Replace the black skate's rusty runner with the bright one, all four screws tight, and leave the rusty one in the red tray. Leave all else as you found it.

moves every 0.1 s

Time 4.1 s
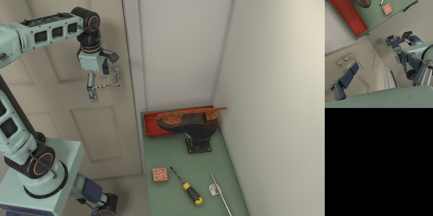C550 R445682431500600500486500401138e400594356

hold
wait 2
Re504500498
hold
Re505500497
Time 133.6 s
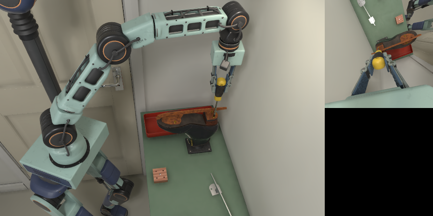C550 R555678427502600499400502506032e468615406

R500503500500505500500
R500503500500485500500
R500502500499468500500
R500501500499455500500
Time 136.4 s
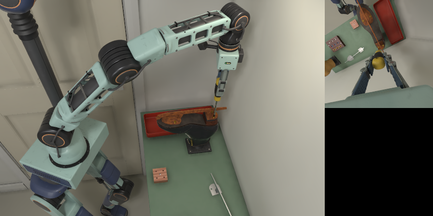C550 R555678426502600501508499600032e474617388

hold
R501500500500502500500
R500498500500505500500
R500497500500518500500
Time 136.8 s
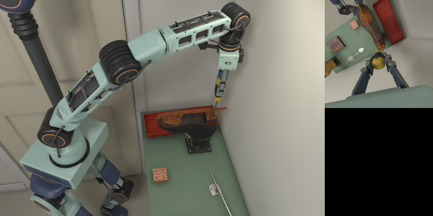C550 R555677426501600501511499599032e474617388

R500498500501532499500
R500500500501544499500
R500500499501552500500
R500499500501553500500
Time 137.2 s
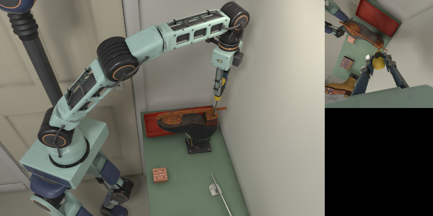C550 R555677426502600501567498574032e473616391

R499499499501555500500
R499500500502554500500
R499500500502554499500
R500500500501555500500
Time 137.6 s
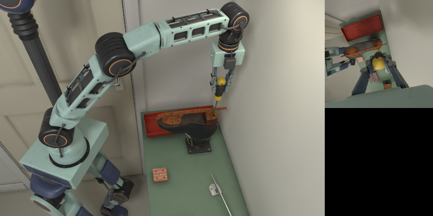C550 R555677426503600501600497500032e470614393

R500499500501554500500
R500500500501554500500
R499500500501554500500
R499500501502555500500
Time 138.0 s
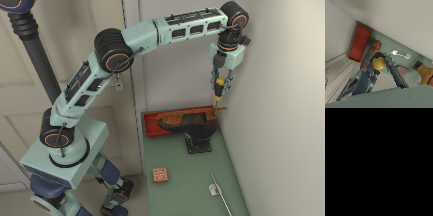C550 R555677426503600500568498427032e469614397

R500500500502555499500
R500499500501555500500
R500499501501554500500
R500500501501555500500
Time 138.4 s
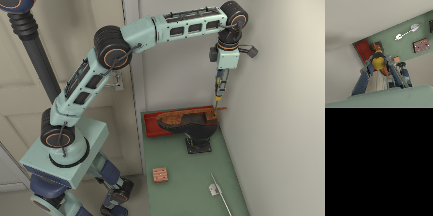C550 R555677426503600500492500400032e468614400

R500500500501555500500
R500500500502554500500
R501500500502555499500
R500499500501555499500
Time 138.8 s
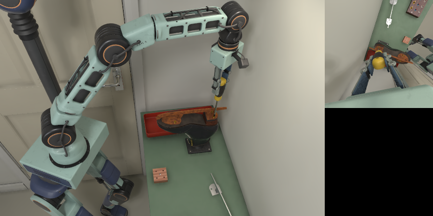C550 R555677427502600500420502440032e468614403

R500499500501553500500
R501500500501546500500
R501501500501537500500e499502509
R500502500501523500500
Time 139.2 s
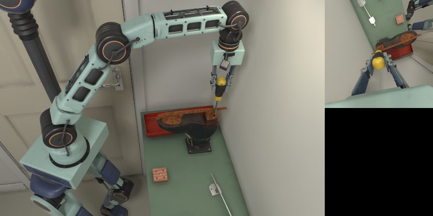C550 R555677426502600499400502506032e468615407

R500504501500505500500
R500503500499484500500
R500502500499467500500
R500502499499456500500
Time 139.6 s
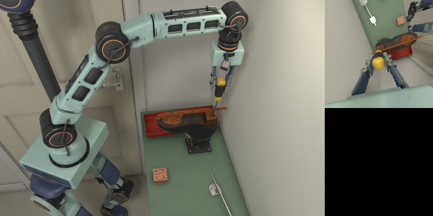C550 R555678427502600499401502487032e467614406

R500502499499449500500
R500502499499445500500
R500502499499445500500
R501502500498445500500
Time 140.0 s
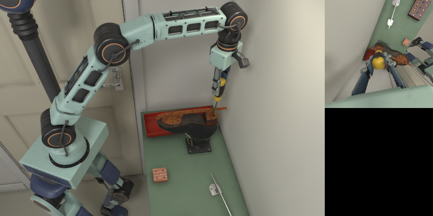C550 R554678426503600500440501420032e467614403

R501502500498445500500
R501502499499443500500
R501502499499444500500
R501502499499445500500
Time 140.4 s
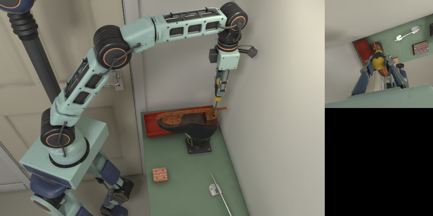C550 R554678426503600500518500402032e468613399

R501502500498445500500
R501502500499444500500
R501502499499444500500
R501502500499445500500
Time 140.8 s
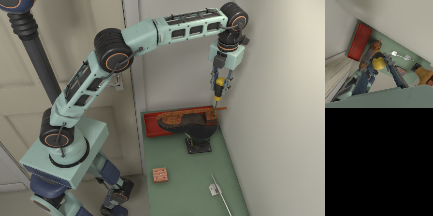C550 R555677426502600500584498446032e470614396

R501502500499444500500
R501502500499445500500
R501502500499443500500
R501502500499445500500
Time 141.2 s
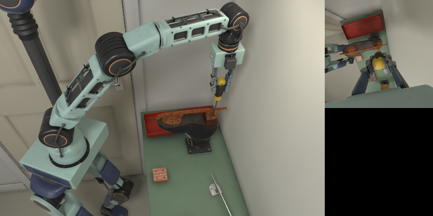C550 R555677426502600501596498527032e471615393

R501502500499445500500
R501502501499444500500
R501502501499446500500
R501502501499450500500
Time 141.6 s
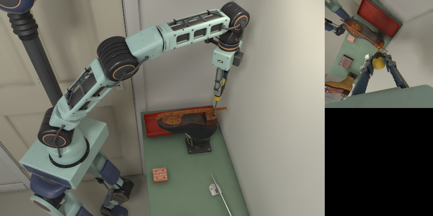C550 R555677426502600500546499589032e473616390

R501502500499459500500
R501502500500475500500
hold
R501502500500498500500
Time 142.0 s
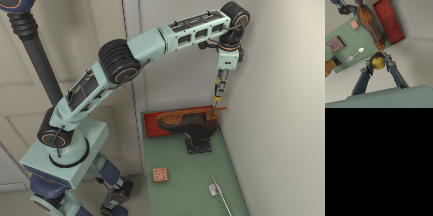C550 R555677426502600501510499600032e474617389

hold
hold
R500500500500501500500
R500498500500504500500
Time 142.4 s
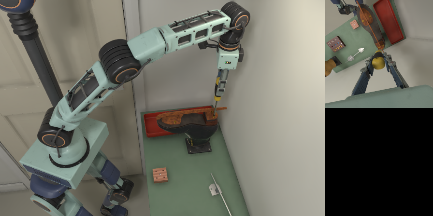C550 R555677426501600500510499599032e474617389

R500497500501517500500
R500498499501532499500
R500500499501543499500
R499500500501551500500
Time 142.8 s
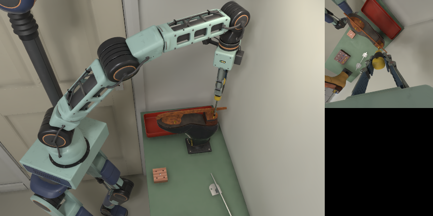C550 R555677426502600501551498586032e473616390

R500499500501554500500
R500499500501554500500
R499500499501554500500
R499500499502554499500
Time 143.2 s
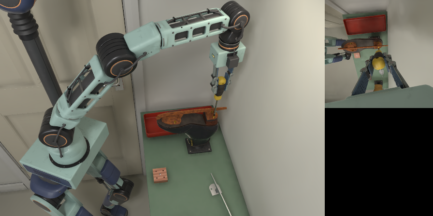C550 R555677426502600501598498522032e471615393

R500499500502555499500
R499499500501553500500
R499501500501554500500
R500500500502555500500
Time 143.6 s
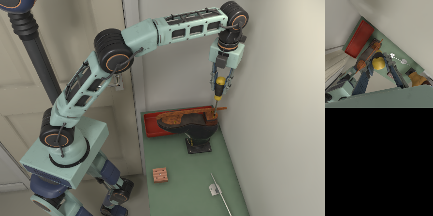C550 R555677426503600500582498442032e469614396

R500499500502555500500
R500500500501554500500
R499500501501554500500
R499499501501553500500
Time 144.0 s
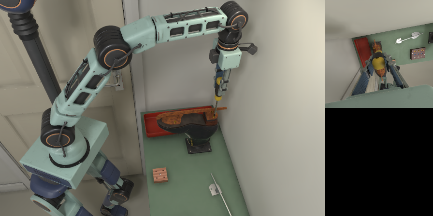C550 R555677426503600500511500401032e468613399

R500499500502554500500
R501500500502554500500
R500500500501554500500
R500500500501554500500
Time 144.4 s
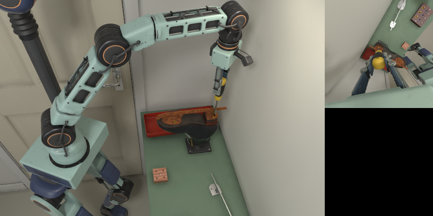C550 R555677426502600500435501424032e468614402

R501500501501555500500
R501500501501552500500
R501500500501547500500
R500500500501538499500
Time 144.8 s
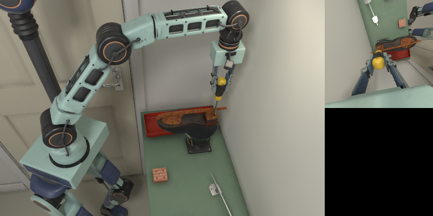C550 R555677427502600500400502493032e468615406

R500502500501522499500
R500503500500504500500
R500503500499484500500
R500502500499468500500
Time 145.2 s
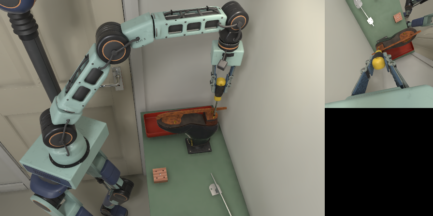C550 R555677427502600499400502501032e467614406

R500502499499456500500
R500502499499449500500
R500502499499446500500
R500502500499445500500
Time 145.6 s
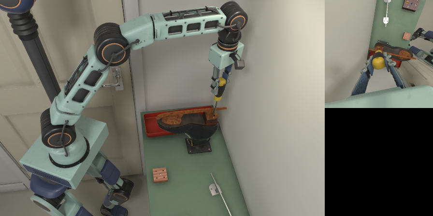C550 R554677426503600500425502434032e467614403

R501502500498445500500
R501502500498446500500
R501502499499446500500
R501502499499445500500
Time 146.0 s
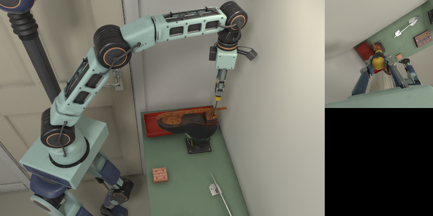C550 R554677426503600500497500400032e468613400

R501502499499444500500
R501502500499444500500
R501502500499444500500
R501502500499444500500
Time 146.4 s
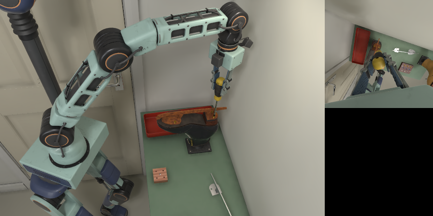C550 R555677426503600501572498431032e469614396

R501502500499445500500
R501502500499445500500
R501502500499444500500
R501502500499445500500
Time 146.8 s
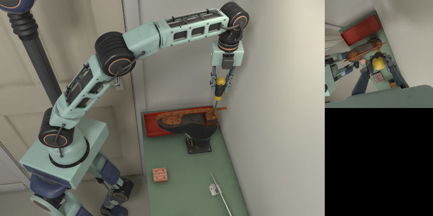C550 R555677426502600501600498506032e471615393

R501502501499445500500
R501502501499444500500
R501502501499445500500
R501502500499446500500
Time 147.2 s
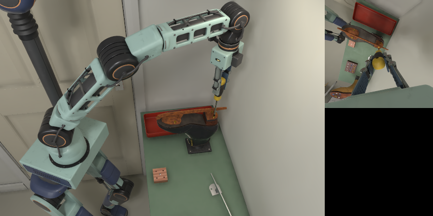C550 R555677426502600501562498578032e473616390

R501502500499452500500
R501502500499459500500
R501502500499476500500
hold
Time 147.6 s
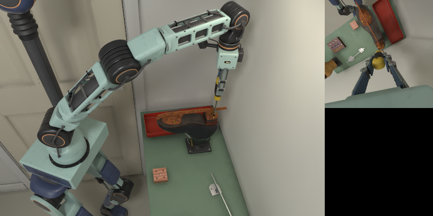C550 R555677426502600500510499599032e474617388

R500502500500499500500
hold
hold
R501499500500501500500
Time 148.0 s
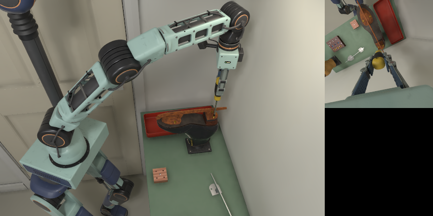C550 R555677426502600500509499600032e474617388

R501497500500505500500
R500496500501522500500
R499498500501541499500
R499499499501550499500
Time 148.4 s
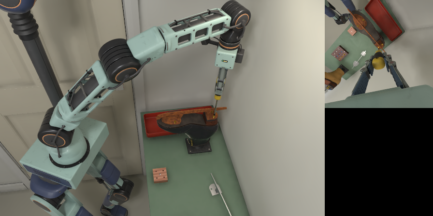C550 R555676426502600501541498591032e474616389

R500500499501553500500
R500499499502554500500
R500500500501553500500
R499500500501553500500
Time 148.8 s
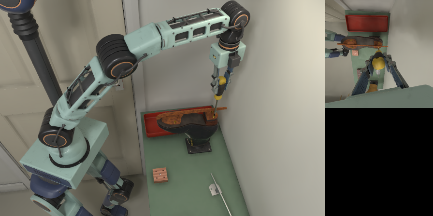C550 R555676426502600501594498533032e472615392

R499500500501547500500
R500502499501530500500
R500505500500508500500
R500504500499484500500
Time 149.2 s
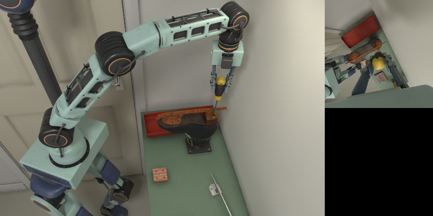C550 R555677426502600501599498489032e471614394

R500502500499466500500
R501502500499455500500
R501502500499448501500
R501502500499445501500
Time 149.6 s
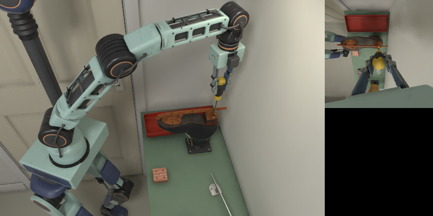C550 R555677426502600501587498549032e472615392

R501502500499445500500
R500502500499450500500
R500502500499458501500
R501502500499475501500
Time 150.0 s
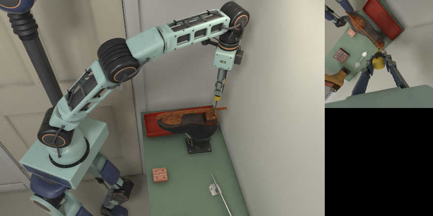C550 R555677426502600501532499595032e474616389

hold
R500502500500498500500
hold
hold
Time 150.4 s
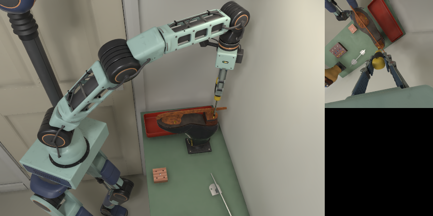C550 R555677426502600501524499597032e474617389

R501498500
R501493500
R500485499500502500500
R500478498500504500500
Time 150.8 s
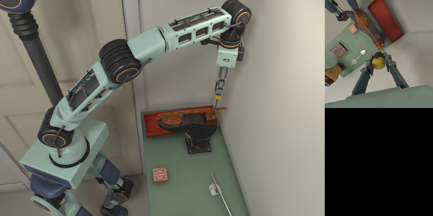C550 R555674426502600501526499597032e474617389

R501468497500505501500
R499464495499507502500
R489472487500508502500
R477486479500508502500
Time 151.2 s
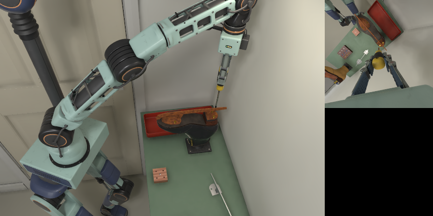C550 R554661423499600500535500594032e476619392

R467494470501509502500
R464500468501509502500
R465507467502510503500
R468516468503510504500
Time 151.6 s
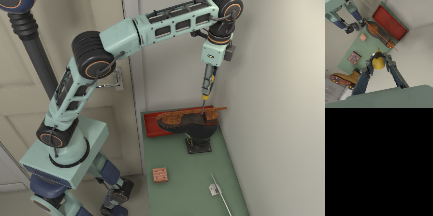C550 R539660410497600503548499588032e458605381

R479530472504510505500
R489541477504509506500
R495547480504509507500
R496548482505509506500
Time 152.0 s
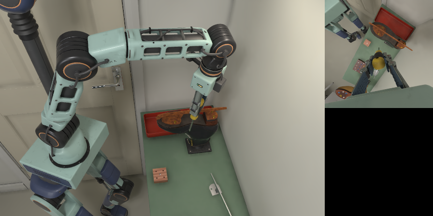C550 R532677399489599510560498580032e452603376

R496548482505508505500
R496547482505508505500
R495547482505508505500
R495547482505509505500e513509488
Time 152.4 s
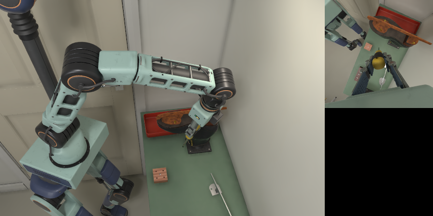C550 R530698391483597520570497571032e457606370

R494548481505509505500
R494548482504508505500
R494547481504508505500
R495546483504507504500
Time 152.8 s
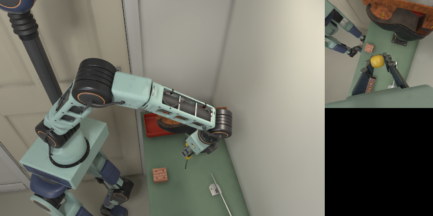C550 R528720383479593530579499561031e464613362

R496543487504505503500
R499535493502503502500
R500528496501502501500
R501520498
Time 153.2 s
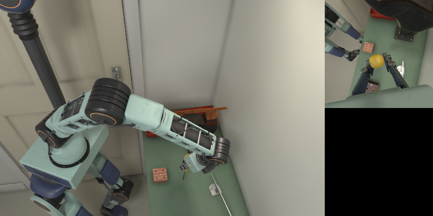C550 R527736379477591535583499556031e471620356

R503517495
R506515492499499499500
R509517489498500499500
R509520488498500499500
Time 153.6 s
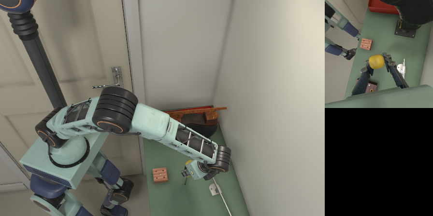C550 R529744376477591534582499557031e475625354

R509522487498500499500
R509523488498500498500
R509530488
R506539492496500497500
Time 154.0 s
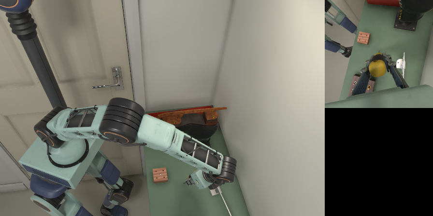C550 R533749369478592534582499557030e479632350

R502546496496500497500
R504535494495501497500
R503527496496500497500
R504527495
